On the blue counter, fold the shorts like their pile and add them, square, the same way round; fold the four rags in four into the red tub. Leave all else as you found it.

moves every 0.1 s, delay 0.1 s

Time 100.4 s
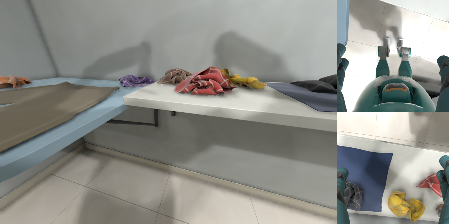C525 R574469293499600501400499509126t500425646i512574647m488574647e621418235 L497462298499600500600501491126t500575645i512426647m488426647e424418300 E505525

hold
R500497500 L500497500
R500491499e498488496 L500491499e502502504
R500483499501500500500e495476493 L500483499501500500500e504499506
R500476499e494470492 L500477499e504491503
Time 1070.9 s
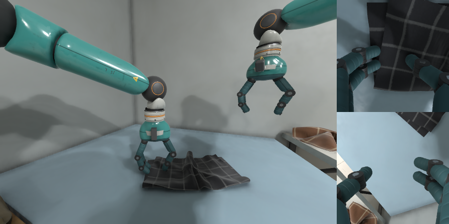C508 R573507340500600500430500571060t500461646i512538647m488538647e618448280 L491553332500600500600500504036t500527645i512474646m488474646e431469297 E495508

L500504500
L500504500
L500505500
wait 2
Li500500501
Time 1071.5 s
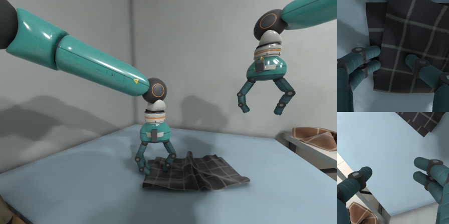C508 R573508340500600500430500571060t500461646i512538647m488538647e618448280 L491554332500600500600500504036t500527645i512474646m488474646e431469297 E495508

hold
Li500499501
Lm500499501
hold
Lt500496501i500503501m500503501
Lt500496500i500504500m500504500
Lt500495500i500505500m500505500
L500504499t500494500i500505500m500505500
L499504499i500504500m500504500
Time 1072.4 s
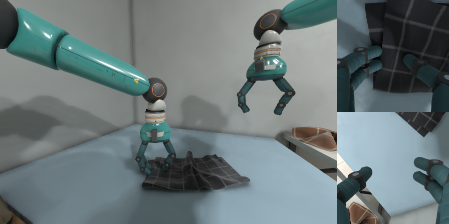C508 R573508340500600500430500571060t500461646i512538647m488538647e618448280 L491554333500600500600500504030t500524645i512477646m488477646e431469297 E495508

Lt500495500i500504500m500504500
Lt500495500i500504500m500504500
Lt500495500i500504500m500504500
Lt500495500i500504500m500504500
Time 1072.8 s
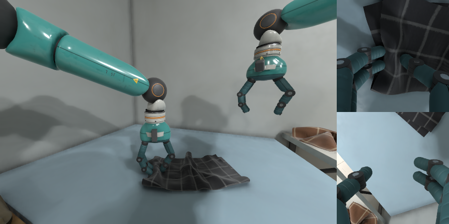C508 R573507340500600500430500571060t500461646i512538647m488538647e618448280 L492554332500600500600500504019t500518645i512482646m488482646e431469297 E495508

L499505500t500495500i500504500m500504500
Lt500496500i500504500m500504500
Lt500496501i500504501m500504501
Lt500496501i500504501m500504501
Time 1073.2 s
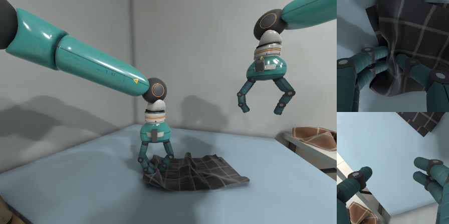C508 R573507340500600500430500571060t500461646i512538647m488538647e618448280 L492554332501600500600499504009t500512645i512486646m488486646e431469297 E495508

Lt500496500i500504500m500504500
L498505499t500501500i500506500m500505500
Lm500506500
Li500506500
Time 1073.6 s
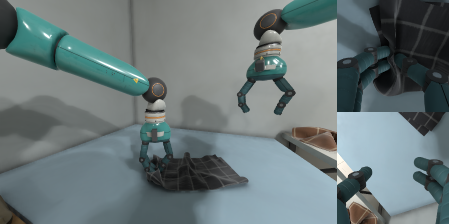C508 R573508340500600500430500571060t500461646i512538647m488538647e618448280 L492554333501600500600499504004t500511646i512490647m488491647e431469297 E495508

Li500506500m500506500
L500504499i500506500m500506500
Lt500498499i500502499m500504499
Lt500486494i500510495m500509495
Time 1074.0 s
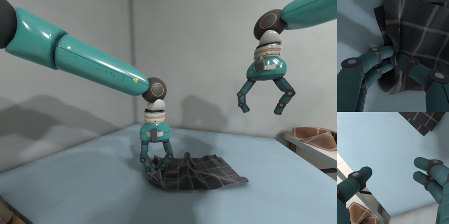C508 R573507340500600500430500571060t500461646i512538647m488538647e618448280 L491554333500600500600500504002t500514646i512494648m488495648e431469297 E495508

Lt500475488i500518491m500517491
Lt500469482i500524487m500523487
Li500523487
L500504500
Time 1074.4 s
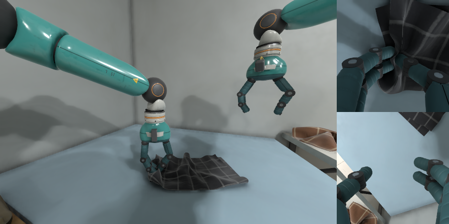C508 R573507340500600500430500571060t500461646i512538647m488538647e618448280 L491554332500600500600500504000t500510645i512496647m488496647e431469297 E495508

L499505500
hold
hold
hold
hold
hold
L499504500
hold
hold
hold
hold
L499505500
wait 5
L500500500
hold
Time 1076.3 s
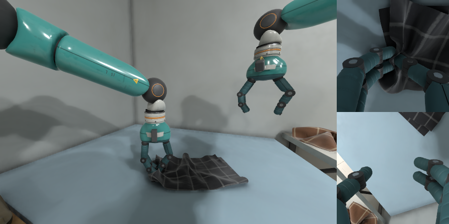C508 R573507340500600500430500571060t500461646i512538647m488538647e618448280 L491554332500600500600500504000t500510645i512496646m488496646e431469297 E495508

L500497499
L500494499500499501500
L501491500
L502491500500500500500
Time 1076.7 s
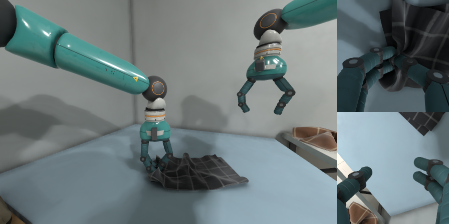C508 R573507340500600500430500571060t500461646i512538647m488538647e618448280 L491552332499600500600501505000t500509645i512496646m488496646e431468297 E495508

L502492500
L502492500
L503492500
L504492500
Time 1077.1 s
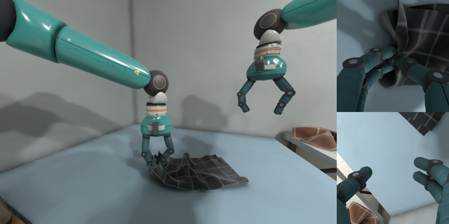C508 R573507340500600500430500571060t500461646i512538647m488538647e618448280 L492549332499600500600501505000t500509645i512496646m488496646e431466297 E495508

L504492500
L504492501
L503494500
L502496500
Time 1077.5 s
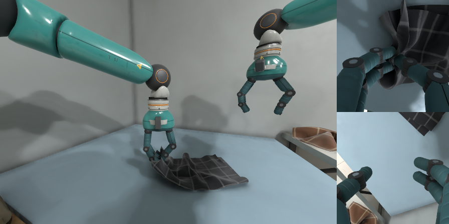C508 R573507340500600500430500571060t500461646i512538647m488538647e618448280 L494545332499600500600501505000t500509645i512496646m488496646e432464297 E495508

hold
hold
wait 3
L501497500
L503492500
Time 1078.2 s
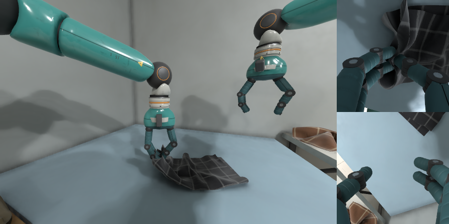C508 R573507340500600500430500571060t500461646i512538647m488538647e618448280 L494544332499600500600501505000t500509645i512496646m488496646e433464297 E495508

L505487500
L507485500
L507484500
L507484500
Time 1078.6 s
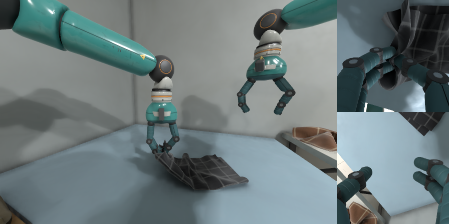C508 R573507340500600500430500571060t500461646i512538647m488538647e618448280 L496539332499600500600501505000t500509645i512496646m488496646e434461297 E495508

L506484500
L506483500
L507483500500501499500
L507484500
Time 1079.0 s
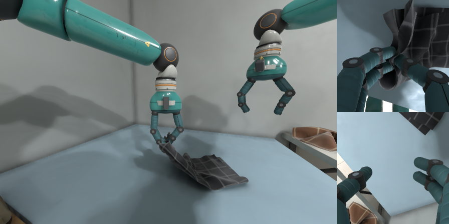C508 R573507340500600500430500571060t500461646i512538647m488538647e618448280 L499532332499600500600501505000t500509645i512496646m488496646e436458297 E495508

L506484500500500500500
L506484499
L507483499500499500500
L507483499
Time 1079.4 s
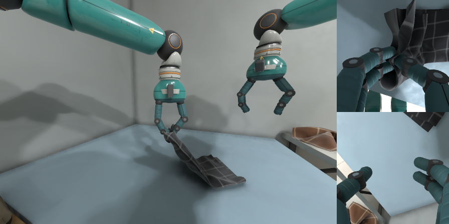C508 R573507340500600500430500571060t500461646i512538647m488538647e618448280 L502524332500600500600500504000t500509645i512496646m488496646e438454296 E495508

L506484499500499500500
L506484500
L506484500500499500500
L506484499
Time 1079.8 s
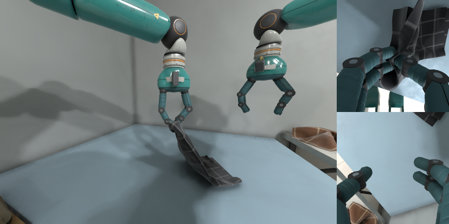C508 R573507340500600500430500571060t500461646i512538647m488538647e618448280 L505517332500600500600500506000t500509645i512496646m488496646e440451296 E495508

L506483499500499500500
L506483499
L505483499500499500500
L504483499500499500500
